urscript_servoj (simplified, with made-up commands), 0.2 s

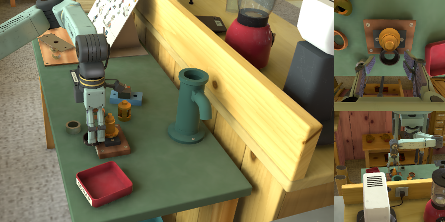R joints -36 108 78 117 68 92 -89, 591 -184 61, 0 0 -100, 9 -100 0, 72. Torso joints 545. Camera 495 -1085 718, 27 79 -54, 96 -27 8
servoj([-0.6232, 1.8901, 1.3632, 2.0501, 1.1903, 1.6013, -1.5534])
rq_move(102)
set_torso([0.545])

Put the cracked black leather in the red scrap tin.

servoj([-0.6225, 1.8797, 1.3825, 2.0609, 1.2081, 1.5869, -1.5577])
